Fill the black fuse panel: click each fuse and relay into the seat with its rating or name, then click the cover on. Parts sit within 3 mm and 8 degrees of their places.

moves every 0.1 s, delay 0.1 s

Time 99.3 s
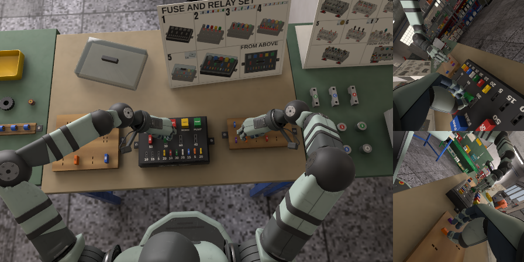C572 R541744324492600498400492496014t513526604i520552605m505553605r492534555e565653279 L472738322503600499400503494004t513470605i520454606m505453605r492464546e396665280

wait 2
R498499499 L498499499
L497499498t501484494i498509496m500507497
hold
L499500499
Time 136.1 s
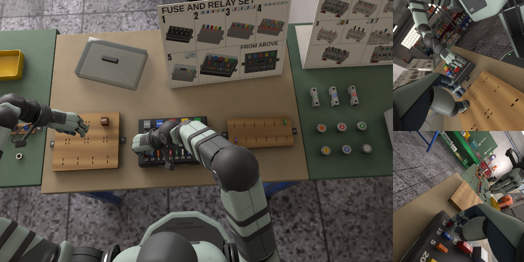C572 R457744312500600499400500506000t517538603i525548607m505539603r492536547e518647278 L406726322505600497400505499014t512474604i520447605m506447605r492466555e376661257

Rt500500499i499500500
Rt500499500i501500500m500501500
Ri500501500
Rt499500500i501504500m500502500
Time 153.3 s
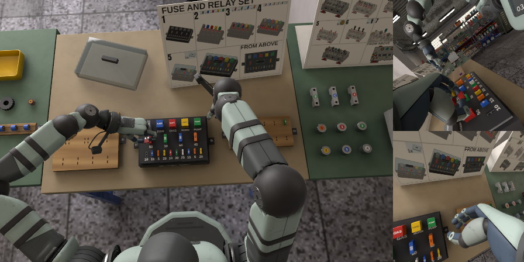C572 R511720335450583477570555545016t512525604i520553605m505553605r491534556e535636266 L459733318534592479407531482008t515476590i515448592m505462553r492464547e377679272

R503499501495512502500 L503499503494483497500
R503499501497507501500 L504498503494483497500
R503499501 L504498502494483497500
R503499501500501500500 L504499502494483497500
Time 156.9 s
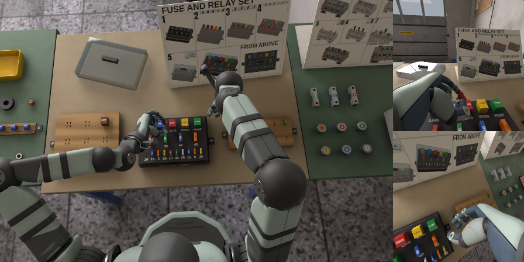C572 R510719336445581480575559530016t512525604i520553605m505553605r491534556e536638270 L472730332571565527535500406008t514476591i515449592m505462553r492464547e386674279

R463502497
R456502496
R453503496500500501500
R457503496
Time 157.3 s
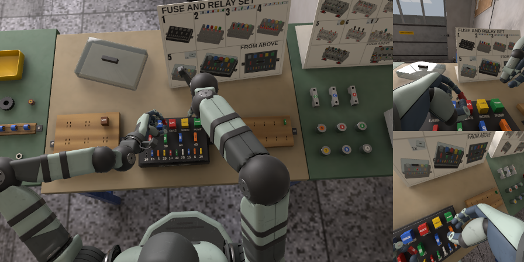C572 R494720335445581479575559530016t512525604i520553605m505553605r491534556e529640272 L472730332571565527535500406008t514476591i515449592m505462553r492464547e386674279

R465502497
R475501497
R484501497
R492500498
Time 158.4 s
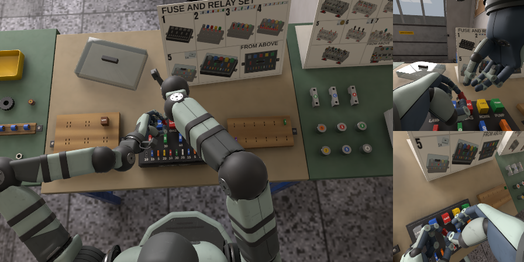C572 R479721334444580479575559530016t512525604i520553605m505553605r491534556e520643274 L472730332571565527535500406008t514476591i515449592m505462553r492464547e386674279

R502499499
hold
hold
R501503498499500506500
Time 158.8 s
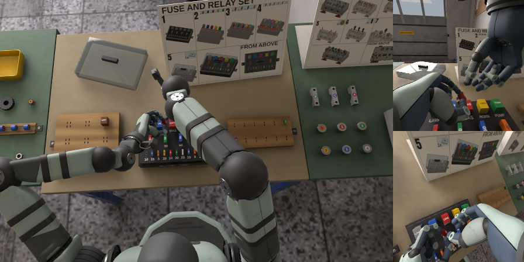C572 R479721334444580479575559530016t512525604i520553605m505553605r491534556e521643274 L472730332571565527535500406008t514476591i515449592m505462553r492464547e386674278

R501507498497500512500
R502509498496500514500
R502508498496499513500
R498507497498500509500
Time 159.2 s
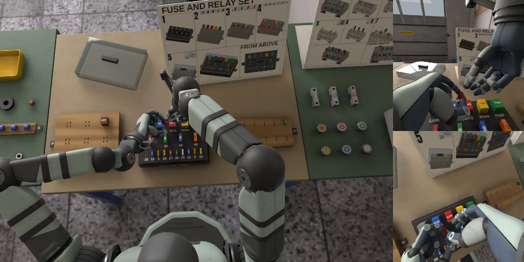C572 R479724334433570476565571527016t512525604i520553605m505553605r491534556e529645278 L472730332571565527535500406008t514476591i515449592m505462553r492464547e386674279

R494507496
R492507495500500500500
R493505496
R496504497
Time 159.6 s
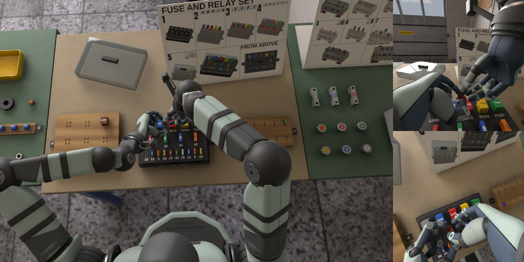C572 R476727333429566475561575526016t512525604i520553605m505553605r491534556e533647280 L472730332571565527535500406008t514476591i515449592m505462553r492464547e386674279

R498502498
hold
hold
R501500499
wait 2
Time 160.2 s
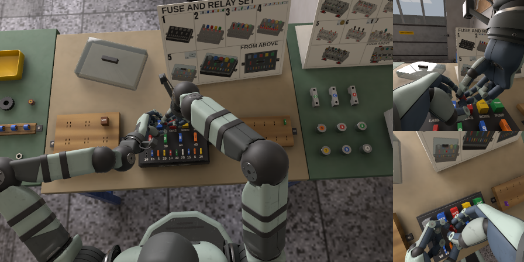C572 R475728332429566475561575526016t512525604i520553605m505553605r491534556e532647281 L472730332571565527535500406008t514476591i515449592m505462553r492464547e386674278

hold
R501499499499499500500
R500499499i500499500m500499500
Rt500504500i500496500m500496500
hold
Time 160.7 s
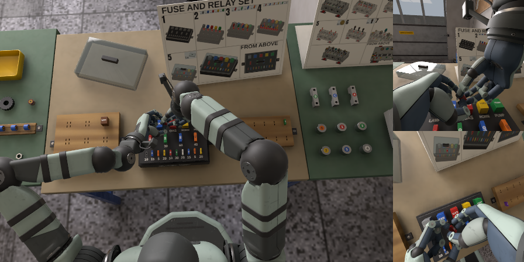C572 R475728332430566474561575526015t512525604i520553605m505553605r491534556e531647281 L472730332571565527535500406008t514476591i515449592m505462553r492464547e386674278

Ri500495500m500496500 Lt501495498i501506497
Rt500504500i500495500m500496500
Ri500495500m500496500
Rt500503500i500495500m500495500
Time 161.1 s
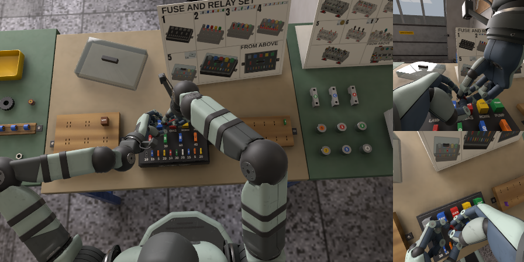C572 R475728332430566474561575526005t512530604i520547605m505548605r491534556e531647281 L472730332571565527535500406008t514476591i515449592m505462553r492464547e386674279

Rt500504500i500495500m499500500
Rt501503499i499498499m500499499
Rt501507497i498497498m500497498r500500498
Rt501509496i498496497m500495497
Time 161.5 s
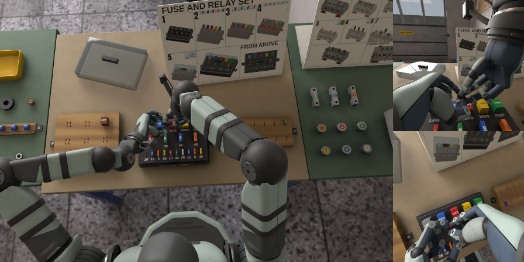C572 R475728332430566474561575526003t512531605i521545606m505547605r491534556e531647281 L472730332571565527535500406008t515476591i515449592m505462553r492464547e386674278

Rt501509497r500500497
Ri499495498m499495498
Rr500500498
Rr500500498
Rr500500498 Lt500496498i501504498
Lt500499499i500501499
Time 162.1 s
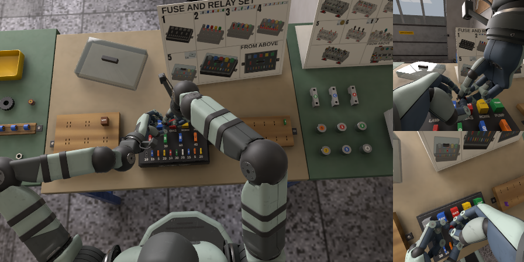C572 R475728332430566474561575526001t512532604i520545605m505546605r491534552e531647281 L472730332571565526535500406008t515476591i515449592m505462553r492464547e386674278

Rr500500498 Lt500501500i500499500
hold
Lt500502500i500499500
Rr500501498 Lt500502500i500498500
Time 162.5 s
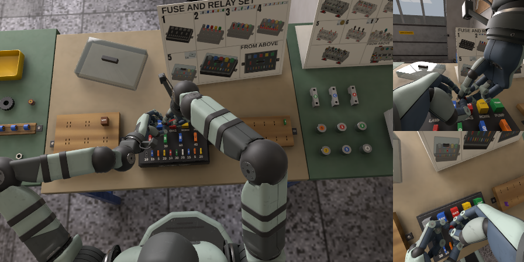C572 R475728332430566474561575526001t512532604i520545605m505546605r491534549e531647281 L472730332571565527535500406009t515477591i515448592m505462553r492464547e386674278

Lt500504500i500497500
Lt499505500i499493500m500501503r500501502
Lt499503500m500501506r500501504
Rr500501499 Lt499500500m500502506r500501504
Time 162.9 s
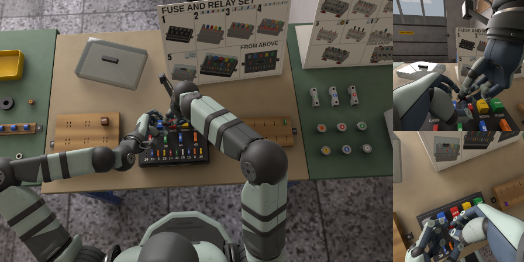C572 R475728332430566474561575526001t512532604i520545605m505546605r491535548e531647281 L472730332571565527535500406014t514480591i515445592m505463553r492464547e386674278

Lt500499500m500500505r500501505
Lm500500504r500501504
L500499499m500499503r500501504
L498497498
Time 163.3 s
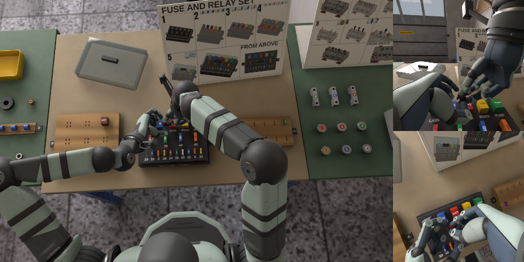C572 R475728332430566474561575526001t512532604i520545605m505546605r491536547e531647281 L472730332571565527535500406016t514481591i514441592m505464560r492466553e386674279

L495494497
L493491495m500500501
L491490495
L490490495
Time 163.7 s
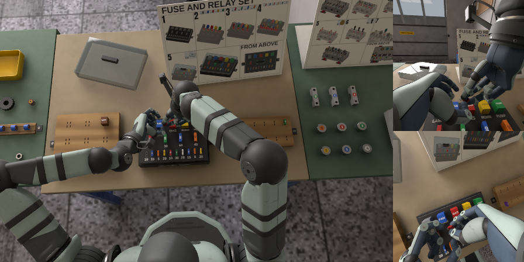C572 R475728332430566474561575526001t512532604i520545605m505546605r491536547e531647281 L470728331571565527535500406016t514481591i514440592m505463562r492466555e384673276

L490490495
L490491495
L489492495500501501500
L489493495500504503500
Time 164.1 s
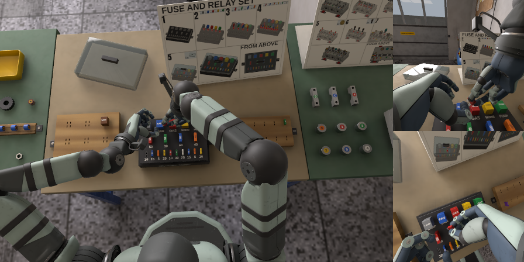C572 R475728332430566474561575526001t512532604i520545605m505546605r491536547e531647281 L466724330571565527535500406016t514481591i514440592m505464562r492466555e380672271

L488493496501507506500
L488493496502510509500
L488495496503513511500
L488496496503514512500
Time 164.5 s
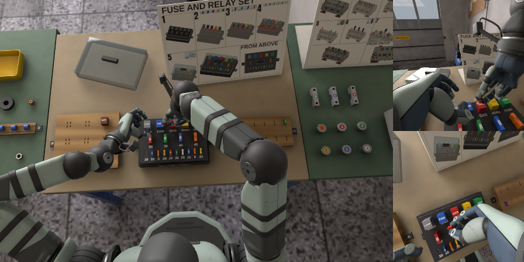C572 R475728332430566474561575526001t512532604i520545605m505546605r491536547e531647281 L460722328568570521526503403016t514481591i514440592m505464562r492466555e374673265

L488498496503514513500
L488499496503514513500
Rt500509497r500501500 L489500497502515513500
L489501497502514513500
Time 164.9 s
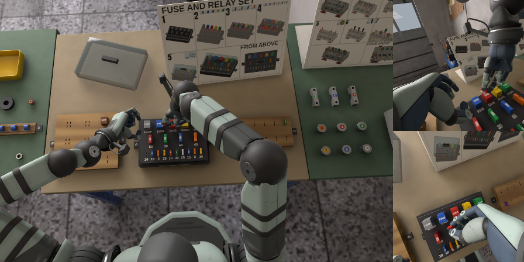C572 R475728332430566474561575526001t512532604i520545605m505546605r491536547e531647281 L454722326558581511504510401016t514481591i514440592m505464562r492466555e370675259

L489502496503514513500
L489503496503514513500
L489503496502515513500
L489504496502515513500
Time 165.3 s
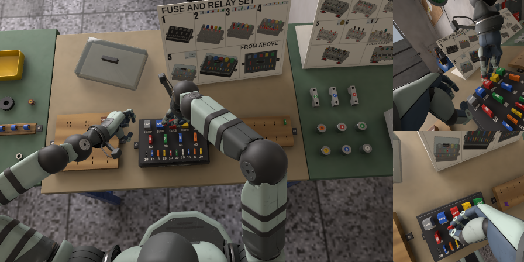C572 R475728332430566474561575526001t512532604i520545605m505546605r491536547e531647281 L449723325543590503481512403016t514481591i514440592m505464562r492466555e368675257

L489504497503514513500
L490504496503514513500
L490504496502515513500e502499503
L490504496502515513500
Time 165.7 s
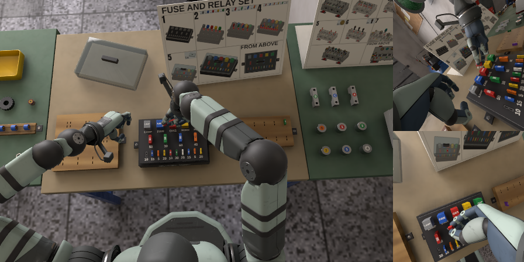C572 R475728332430566474561575526001t512532604i520545605m505546605r491536547e531647281 L443725323526597499459510410016t514481591i514440592m505464562r492466555e369674256

L490504496503514513500
L490504496503514513500
L490504496502514512500
L494502497501509508500
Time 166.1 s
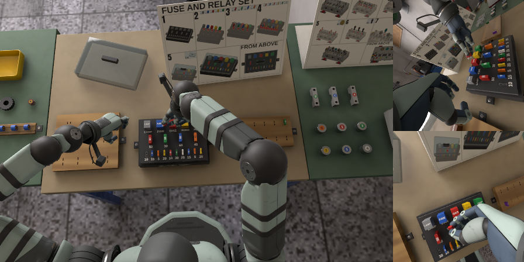C572 R475728332430566474561575526001t512532604i520545605m505546605r491536547e531647281 L438727322507600499439503421016t514481591i514440592m505464562r492466555e369673257

hold
hold
hold
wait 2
L502499499
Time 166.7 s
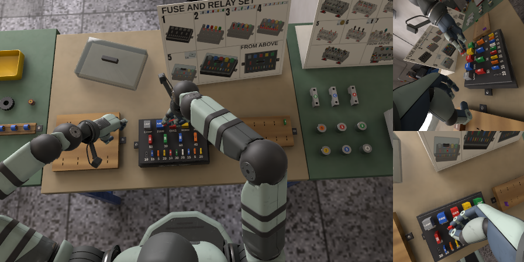C572 R475728332430566474561575526001t512532604i520545605m505546605r491536547e531647281 L436728322500600499433500426016t514481591i514440592m505464562r492466555e370672257

hold
hold
hold
R501498499 L506500499500502500500
R501496499 L510502499500506500500
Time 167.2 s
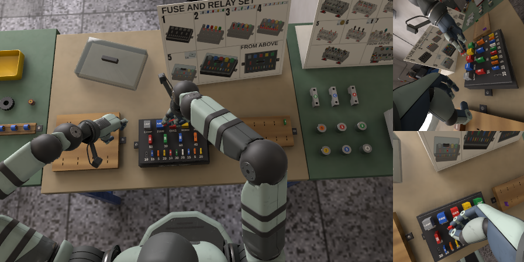C572 R475728332430566474561575526001t512532604i520545605m505546605r491536547e531647281 L436728322500600499433500426016t514481591i514440592m505464562r492466555e370671257

R502495499 L513503500500511500500
R501495499500499500500 L512503500500516500500
R501495499501497500500 L512503500500519500500
R501495498503494500500 L512503500500519500500
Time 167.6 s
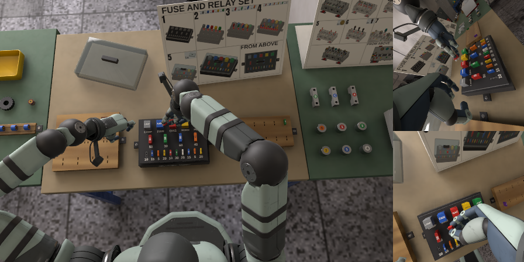C572 R475726332430566473561575526001t512532604i520545605m505546605r491536547e531647281 L441729322500600499420499439016t514481591i514440592m505464562r492466555e372671260

R501495498505490500500 L512503500500519500500
R500495498507486500500 L512503500500518500500
R500495498508484501500 L512503500500519500500
R500495498509483501500 L512503501500519500500
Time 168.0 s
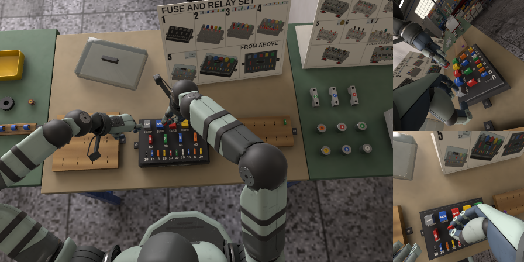C572 R475725332435569468555572542001t512532604i520545605m505546605r491536547e530645279 L445731322500600499407499464016t514481591i514440592m505464562r492466555e376671265

R501495498509483501500 L512504501500519500500
R500495497509483500500 L511505500500518500500e513502516
R500495497508484500500 L510506500500513500500
R499495497508484501500 L508507499500508500500
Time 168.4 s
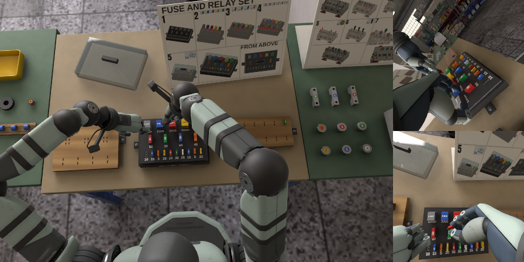C572 R475723331443573462541566563001t512532604i520545605m505546605r491536547e530643276 L450733323500600499401499490016t514481591i514440592m505464562r492466555e381670271

R500495497508483501500 L505504499
R500495496508483501500 L503501499500501500500
R500496496508483501500
R500496497509484501500
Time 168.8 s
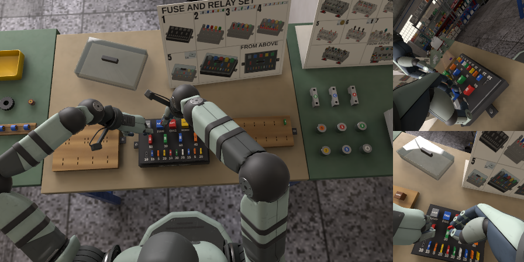C572 R474721330452577457523558578001t512532604i520545605m505546605r491536547e530641273 L451735323500600499400500495016t514481591i514440592m505464562r492466555e383671273

R500496497508484501500
R499496496508484501500
R499496496508484501500
R500496495508483501500
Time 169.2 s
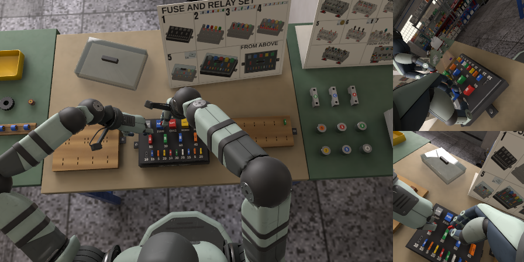C572 R474720329461581457502548588001t512532604i520545605m505546605r491536547e530639271 L451735323500600499400500495016t514481591i514440592m505464562r492466555e383671274

R500496495508483501500
R500496495508484501500
R499497495508483502500
R499497495508483502500
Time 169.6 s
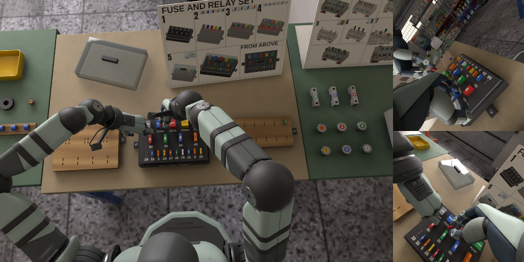C572 R474719327470586458480537591001t512532604i520545605m505546605r491536547e531638269 L451735323500600499400500494016t514481591i514440592m505464562r492466555e383671274

R500497495508483501500
R500497495508483501500
R500497495508483502500
R500497494508484502500
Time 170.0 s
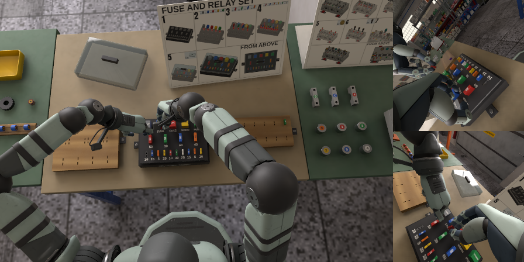C572 R474718326479590462457526586001t512532604i520545605m505546605r491536547e532637268 L451735323500600499400500494016t514481591i514440592m505464562r492466555e383671274

R500497494507484501500
R500497494507483501500e499500501
R499497495507483502500
R499498495508483502500
